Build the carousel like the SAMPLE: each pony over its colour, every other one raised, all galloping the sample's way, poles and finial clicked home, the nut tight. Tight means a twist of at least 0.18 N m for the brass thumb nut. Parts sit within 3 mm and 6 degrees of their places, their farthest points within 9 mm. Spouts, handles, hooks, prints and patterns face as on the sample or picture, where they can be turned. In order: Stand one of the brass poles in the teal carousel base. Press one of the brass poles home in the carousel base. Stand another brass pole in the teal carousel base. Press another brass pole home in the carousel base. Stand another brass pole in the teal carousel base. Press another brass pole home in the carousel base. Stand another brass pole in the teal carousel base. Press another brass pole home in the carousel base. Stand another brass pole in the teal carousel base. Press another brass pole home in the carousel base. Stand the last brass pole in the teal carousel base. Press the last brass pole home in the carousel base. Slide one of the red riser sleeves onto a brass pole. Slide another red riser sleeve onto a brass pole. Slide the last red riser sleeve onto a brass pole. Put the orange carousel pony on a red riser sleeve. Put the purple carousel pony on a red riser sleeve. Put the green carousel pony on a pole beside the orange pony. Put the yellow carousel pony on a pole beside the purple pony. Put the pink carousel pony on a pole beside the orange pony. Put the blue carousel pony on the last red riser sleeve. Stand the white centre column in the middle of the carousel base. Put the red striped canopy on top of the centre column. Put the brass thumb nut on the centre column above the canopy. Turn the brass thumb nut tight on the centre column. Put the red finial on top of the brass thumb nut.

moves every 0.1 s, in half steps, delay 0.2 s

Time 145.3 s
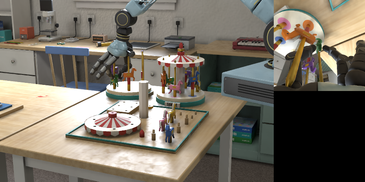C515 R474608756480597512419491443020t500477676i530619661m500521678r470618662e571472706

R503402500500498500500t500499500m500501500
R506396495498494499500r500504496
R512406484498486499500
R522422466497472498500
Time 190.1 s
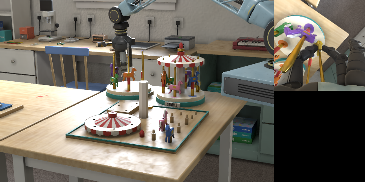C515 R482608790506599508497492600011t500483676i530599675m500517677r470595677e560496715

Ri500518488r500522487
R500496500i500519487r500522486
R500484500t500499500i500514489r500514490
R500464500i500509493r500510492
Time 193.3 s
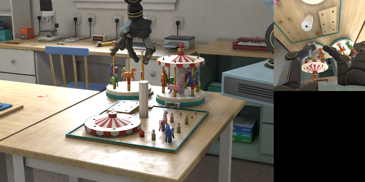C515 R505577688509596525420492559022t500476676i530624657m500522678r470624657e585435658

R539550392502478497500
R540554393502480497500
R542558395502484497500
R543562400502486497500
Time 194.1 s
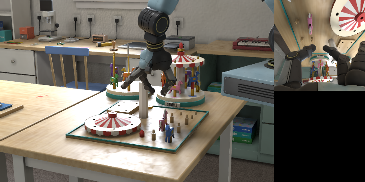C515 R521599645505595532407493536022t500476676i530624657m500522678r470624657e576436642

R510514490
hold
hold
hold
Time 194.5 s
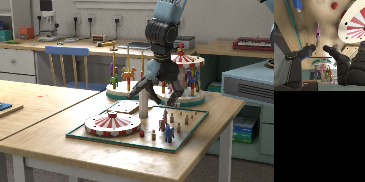C515 R526606639504595532407493535022t500476676i530624657m500522678r470624657e572438639

hold
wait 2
R502514501e487508508
R503528500
R503544500
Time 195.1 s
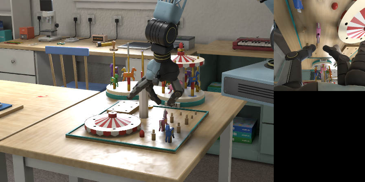C515 R526606639505595532407493535022t500476676i530624657m500522678r470624657e572438639

R501548498t500502500m500499500
R500542500t500505500m500496500
R499528502
R500512500t500505500m500496500
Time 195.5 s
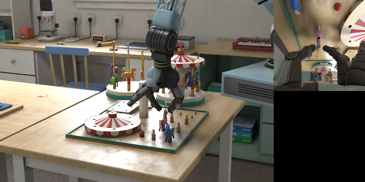C515 R526614639505595532407493535022t500476676i530624657m500522678r470624657e564443640

Rt500505500m500495500
Rt500505500
Rt500505500m500495500
R500496500t500501500m500499500
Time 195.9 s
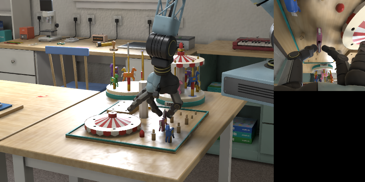C515 R526617639505595532407493535012t500482676i530624657m500517678r470624657e561445639

R500484500t500504498i500497502m500492497r500498502
R500466500t500508496i500493506m500486494r500494505
R500442503t500511495i500493506m500482492r500493506
R500426507i500492506r500492506
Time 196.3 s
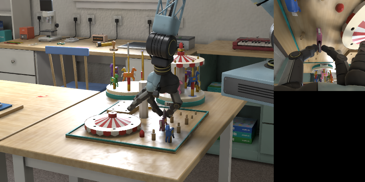C515 R526616639505595532407493535008t500484676i530624658m500515678r470624657e562444639

R495412531t500511496i500492506r500492506
R489406559i500492506r500492506
R486408584500502500500i500492505r500492505
R485416598500504500500i500492505m500483493r500492505
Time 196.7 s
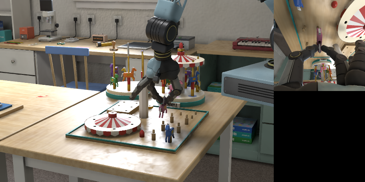C515 R525602641504595532407492535006t500485675i530614665m500514678r470615664e576436640

R481424607i500492505r500492505
R480430612501502498500i500492505r500492505
R481436615501502498500i500493504r500492504
R481440617501504498500r500493504
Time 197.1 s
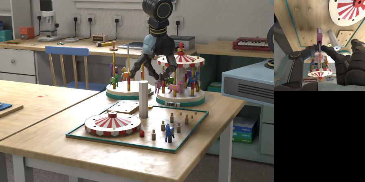C515 R522585660504595531407492536006t500485676i530605671m500514678r470606671e592429644

R480444619
R479446621i500498501r500496502e514502532
R480450622502502501500
R481456625
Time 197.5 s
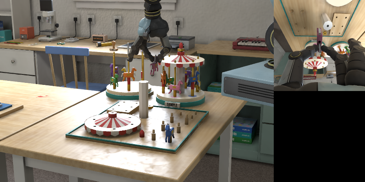C515 R518572684506595531408493538006t500485676i530599675m500514678r470598675e598428648

R481462625502502501500
R478466625
R479470628502504501500
R479478631
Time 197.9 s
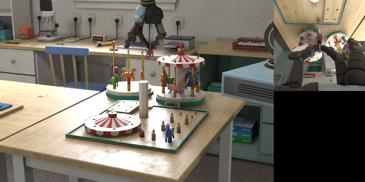C515 R514562709506595531408493539006t500485676i530598676m500514678r470595677e599430656

R479488631
R477498630
R479512628502502501500e471544578
R479528624
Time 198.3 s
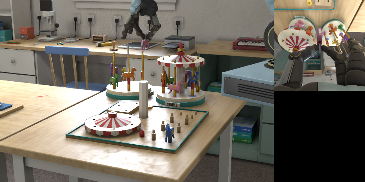C515 R510558735507595531409493541006t500485676i530597676m500514678r470595676e594435668

R485548603
R488556578
R491550543
R495534521
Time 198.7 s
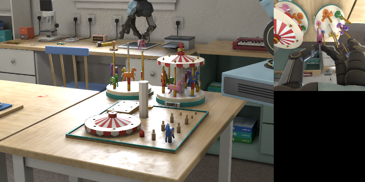C515 R506563760507595530409493542006t500485676i530597676m500514678r470595676e588445683

R498518506
hold
hold
hold
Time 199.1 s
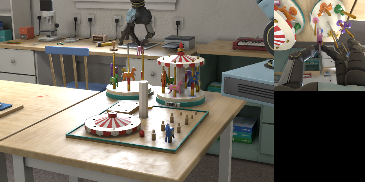C515 R504570767507595531409493542006t500485676i530597676m500514678r470595676e584450689

hold
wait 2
R509500494500502500500
R518500489500504500500
R518504489500504500500
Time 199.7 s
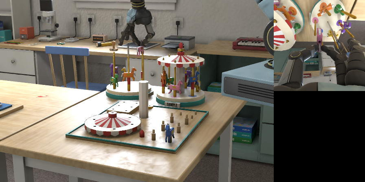C515 R504570767506595531409492541006t500485676i530597676m500514678r470595676e584450689

R510510493
R504518498
R501518498
R501516498
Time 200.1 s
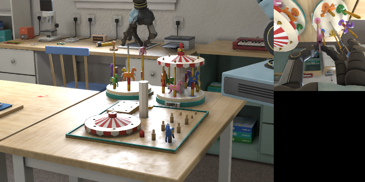C515 R507571765507595531410492543006t500485676i530597676m500514678r470595676e585448687

R500516500
R502524501
R500534500
R500552500
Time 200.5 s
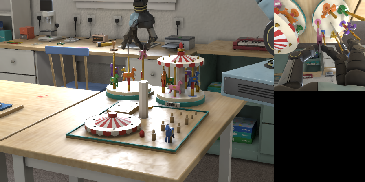C515 R508575764507595531410493543006t500485676i530597676m500514678r470595676e584449688

R500566500
R500574500
R501572498e480530525
R501572498e480530525
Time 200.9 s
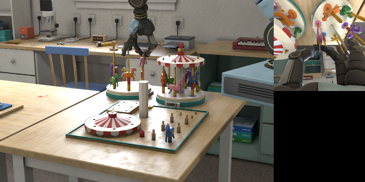C515 R508585765507595531410493544006t500485676i530597676m500514678r470595676e581453691

R500570500
R500560500
R501548498t500508497m500487495
R501532498t500503499m500495498
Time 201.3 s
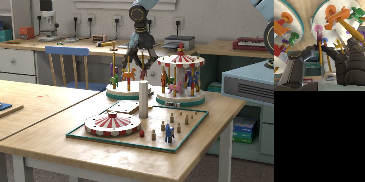C515 R508600765507595531410493544006t500485676i530597676m500514678r470595676e576459695

R500520500t500499500m500501500
R500508500
Rt500499500
Rt500499500m500500499
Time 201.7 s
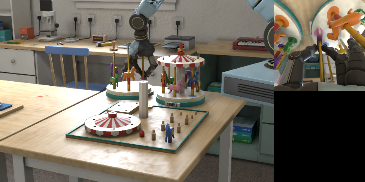C515 R508607765507595531410493544008t500485676i530597676m500515678r470595676e573463697

Rt500497500m500503500
Rt500493500i500509495m500506500r500510495
Ri500516491r500517491
Rt500496500i500516490m500502500r500519489
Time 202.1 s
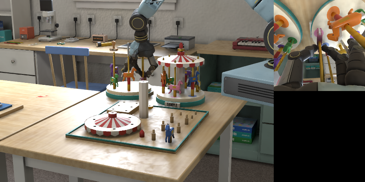C515 R508608765507595531410493543011t500483676i530597676m500517678r470595676e573463697

Ri500513491r500516489
R500498500i500507495r500512490
R500482500i500508494r500510492
R500460500r500507494
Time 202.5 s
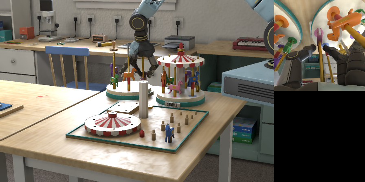C515 R508608765507595531410493543021t500477676i530612667m500521678r470614666e573463697

R500424500i500506495
R502400501t500499500i500505496m500501500
R500394500i500505496r500501499
R501406498i500503497
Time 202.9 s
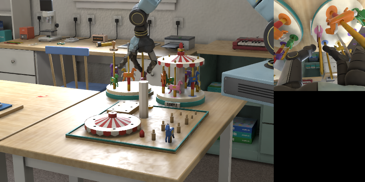C515 R508600765507595531410492543020t500477676i530620662m500521678r470623658e576459695

R505418486497502500500
R514424468497500500500
R524438433497498500500i500501499e546452454
R527456401496498502500
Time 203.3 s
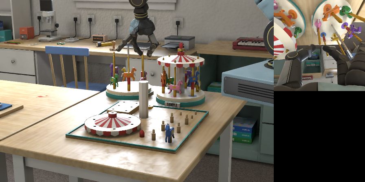C515 R508580764507595531410492544022t500477676i530624658m500521678r470624657e583450689

R527480378493498502500
R527496368492498501500
R526510366492498501500
R525518367493498502500
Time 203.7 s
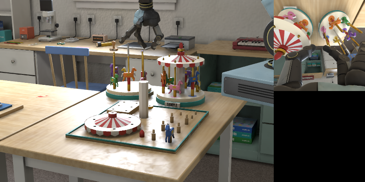C515 R513571746504596529410492542022t500476676i530624657m500521678r470624657e592440677

R523524366493496502500
R521528367492496501500
R521530369492498501500
R521532369493498500500
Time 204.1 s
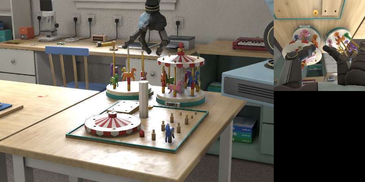C515 R518574719502597525409491541022t500476676i530624657m500521678r470624657e597433664

R519534368494498501500
R517536369493498502500
R517536371493498502500
R517538371493498502500
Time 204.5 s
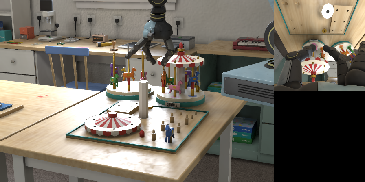C515 R522580692501598521408492539022t500476676i530624657m500521678r470624657e599430655

R513540371494498501500e483500480
R511540369494498501500
R510540371494498501500
R511540369494498501500
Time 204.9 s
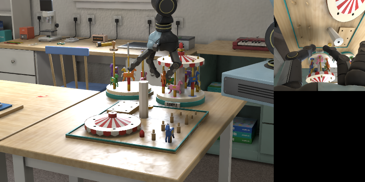C515 R526588665499598518408492538022t500476676i530624657m500521678r470624657e597429648

R508538370494498501500
R505538370494498501500
R501538372494498501500
R499536376
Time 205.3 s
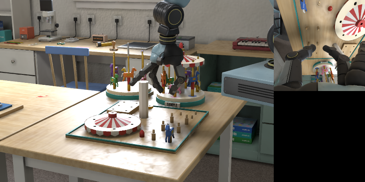C515 R528596638498599516408492537022t500476676i530624657m500521678r470624657e590430642

R496530386
R494524399
R493516425
R494510451
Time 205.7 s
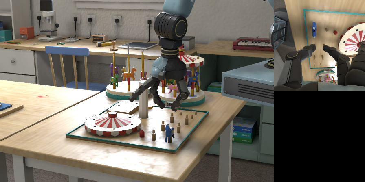C515 R528603613497599514407493537022t500476676i530624657m500521678r470624657e578434633

R496504478
hold
hold
hold
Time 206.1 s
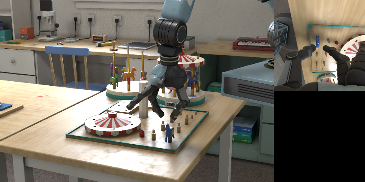C515 R527606601497599513407493537022t500476676i530624657m500521678r470624657e573437627

R500500500
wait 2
R502514501
R503528500
R503544500e461522489
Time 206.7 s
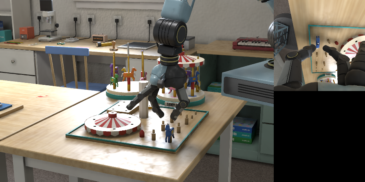C515 R527606601497599513407493537022t500476676i530624657m500521678r470624657e573437627

R502546501t500502500m500499500e459524485
R502540501t500506500m500495500e465522484
R500526500e478514486
R501514498t500506500m500495500e490506493
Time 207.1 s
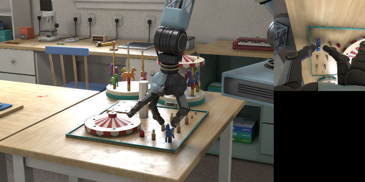C515 R527614601498599513407493537022t500477676i530624657m500521678r470624657e566441625

Rt500506500m500495500e498502496
Rt500506500m500495500
R500498500t500501500m500499500
R500496500t500504498i500499501m500493497r500499501
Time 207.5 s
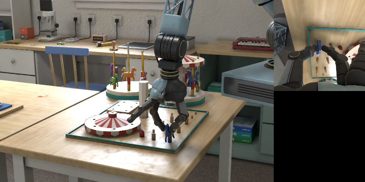C515 R527617601497599513407493537010t500483676i530624657m500516678r470624657e563443623

R500484500t500508496i500493506m500487494r500495505
R500468500t500512495m500482492r500493506
R502452501t500511495i500492506r500492506
R500444503t500511495i500492506r500492506
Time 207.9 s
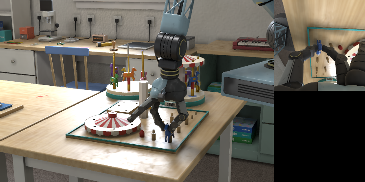C515 R527616601497599513407493537007t500485676i530623658m500515678r470623658e564442624

R497444518500506500500i500492506r500492506
R493448537500516500500i500492505m500483493r500492505
R490448565500528500500i500492505r500492505
R486446584500536500500i500492505r500492505
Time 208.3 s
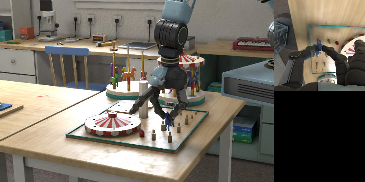C515 R527606602497599513408492538006t500486675i530613666m500514678r470614666e574436628

R485446595500540500500i500492505r500492505
R485450598500542500500i500492505r500492505
R486454601501542498500
R486456601501542498500
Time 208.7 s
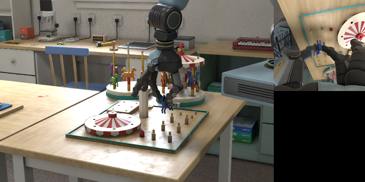C515 R524595618500599513419492558006t500486675i530604672m500514678r470604672e585431634

R483456601501542498500
R485458603500544500500
R485460603502542501500e517496527
R483462604503542500500e510500527
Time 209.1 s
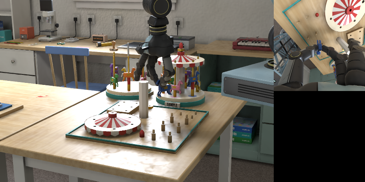C515 R521585638504599512440493580006t500486675i530598676m500514678r470598675e593429639

R483462604501542498500
R483464604501542498500
R485466605502542501500
R485468605502542501500
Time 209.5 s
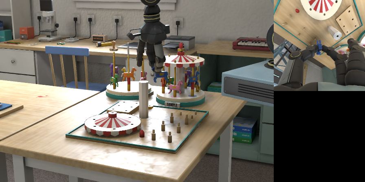C515 R518577660508599510467493594006t500486675i530598676m500514678r470598675e595429644

R485468605501542498500
R484468607501542498500
R483470609503540500500
R484472610502540501500
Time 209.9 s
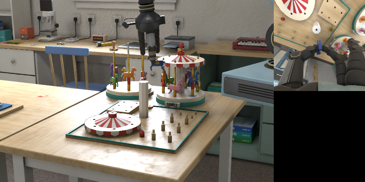C515 R515570681510599507496493600006t500486675i530598676m500514678r470598675e594430650

R484474610502540501500
R484476610500540500500
R484478610501540498500
R483480611501540498500
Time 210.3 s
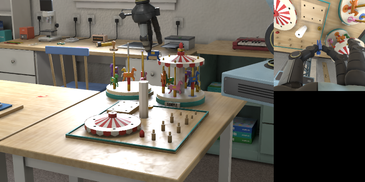C515 R512564703512599504525493597006t500486675i530598676m500514678r470598675e590433658

R483482611502538501500
R484484614502538501500e472534559
R485488615502538501500
R484494617500536500500
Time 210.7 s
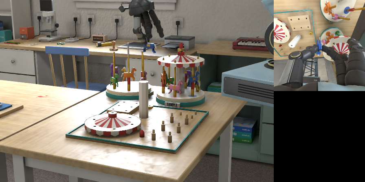C515 R508560726513599500551493586006t500486675i530598676m500514678r470598675e584439668

R484500617503534500500
R481506617503532500500
R482516620502530501500
R484528620502526501500
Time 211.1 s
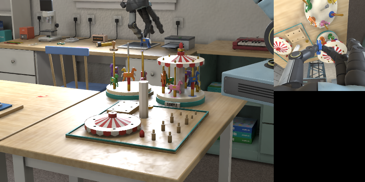C515 R505558750513599497572493569006t500486675i530598676m500514678r470598675e577449681

R487542602502516501500
R488548581502508501500
R491542553
R496532529
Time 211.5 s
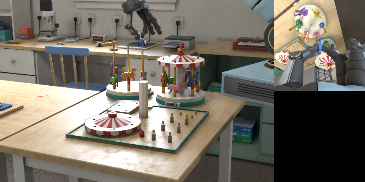C515 R501563773513599495583492555006t500486675i530598676m500514678r470598675e569464695

R499516509
hold
hold
hold
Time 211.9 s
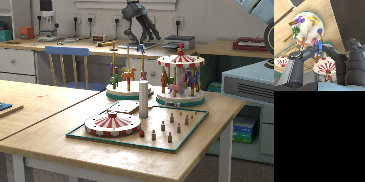C515 R500570781512599495584493554006t500486675i530598676m500514678r470598675e566472701

hold
hold
hold
R505500514500498497500
R510502524500496497500
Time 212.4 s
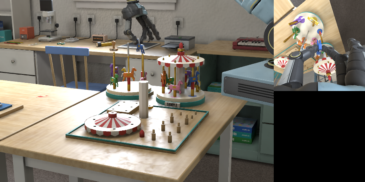C515 R500570781512599495584493554006t500486675i530598676m500514678r470598675e566471701

R511508525500496497500
R510512517
R504516508501498498500
R500518503
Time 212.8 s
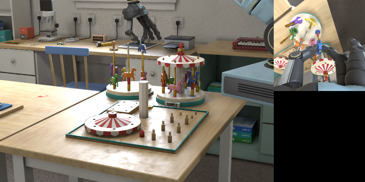C515 R502571785514599495582491556006t500486675i530598676m500514678r470598675e566474703

R498516499
R500516500
R502520501
R500528500
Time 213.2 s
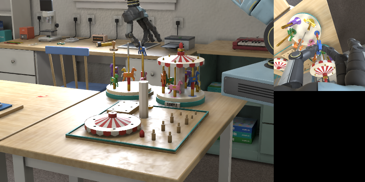C515 R502574785514599496582491557006t500486675i530598676m500514678r470598675e565476704

R500546500e501514513
R500564500e497522515
R503574500
R501570498
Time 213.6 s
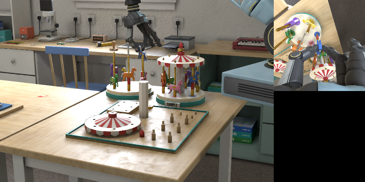C515 R502582785514599496582491557006t500486675i530598676m500514678r470598675e564478705

R498560499
R500550500t500508497i500500499m500487495
R500534500t500503499i500500499m500495498
R501520498t500499500i500501500m500501500
